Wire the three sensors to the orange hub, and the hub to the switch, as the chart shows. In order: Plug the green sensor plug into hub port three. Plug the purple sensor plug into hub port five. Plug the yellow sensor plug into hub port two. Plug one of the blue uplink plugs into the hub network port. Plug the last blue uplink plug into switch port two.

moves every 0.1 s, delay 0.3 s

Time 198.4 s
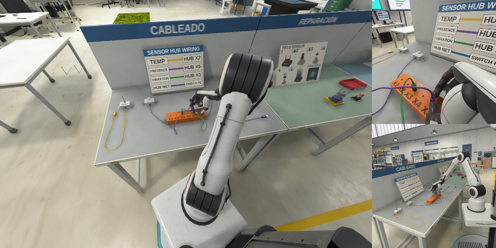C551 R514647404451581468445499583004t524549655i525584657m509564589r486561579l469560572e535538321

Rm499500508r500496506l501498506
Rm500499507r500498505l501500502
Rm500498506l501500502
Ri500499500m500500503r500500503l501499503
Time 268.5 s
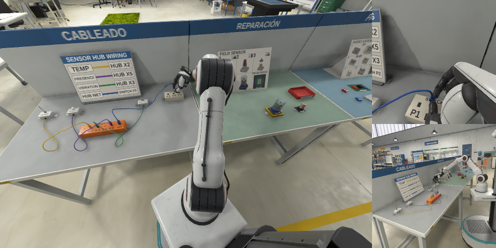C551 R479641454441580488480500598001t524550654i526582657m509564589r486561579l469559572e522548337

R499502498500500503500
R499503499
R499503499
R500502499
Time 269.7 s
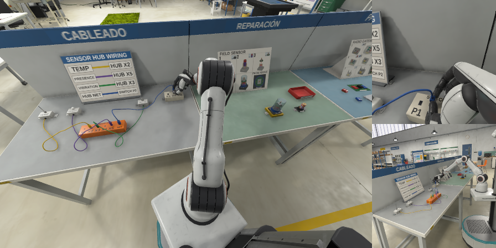C551 R478645453436576487480499598001t524550654i526581657m509564589r486561579l469559572e523550339

Rt501511496i502489494
R500500499t502515494i503485492
R500503498t502518492i503482490
R499506498t502519491i503481489
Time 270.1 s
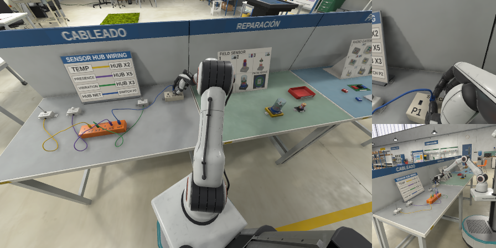C551 R478645454436576487479499598001t525551654i526581656m509564589r486561579l469559572e523550340

R498507498i504481489
R498507498
R497507498
R498509499
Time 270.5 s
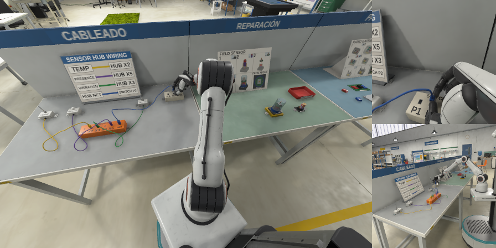C551 R478646454436576487479499598000t526550654i534580656m509564589r486561579l469559572e523551340

R498510499
R498510499
R498511498
hold
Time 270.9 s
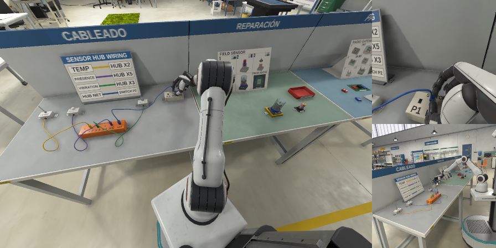C551 R478647454436576488479499598001t525550653i530580656m509564589r486561579l469559572e523551341

R498511498
hold
R498512499
hold
R498511498
hold
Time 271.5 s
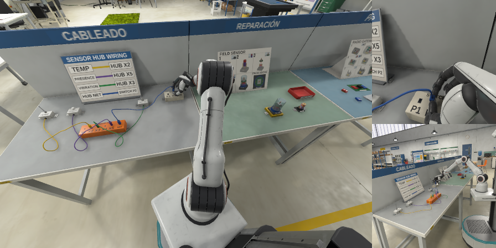C551 R478647454436576488479498598001t526550653i530580656m509564589r486561579l469559572e523551341

hold
R498509498
R498511498
R497512498
R497512498
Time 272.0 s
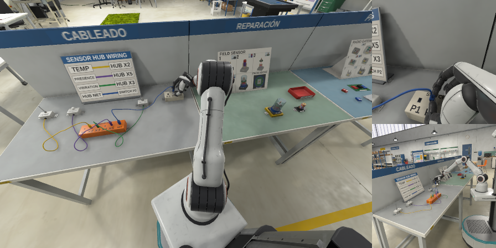C551 R478648454436576488479499598001t526550654i530580656m509564589r486561579l469559572e523551341

hold
R497513498
hold
R497513498
R498514498
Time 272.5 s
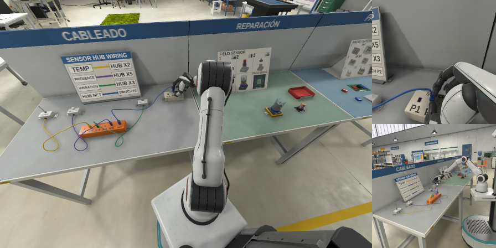C551 R478649454436576488479499598001t526550653i530580655m509564589r486561579l469559572e523552342

hold
hold
hold
hold
hold
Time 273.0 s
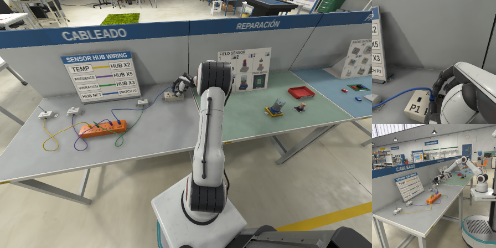C551 R478649454436576488479498598001t526550654i530580655m509564589r486561579l469559572e523552342

R497514498
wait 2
R499503499
R499506498
R499505498
R499502498
hold
R499502498
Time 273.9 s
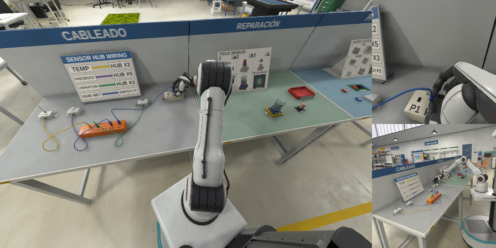C551 R478649454436576487479499598001t525550654i530580655m509564589r486561579l469559572e523552341

hold
hold
R499500498
R499498498
R499498498
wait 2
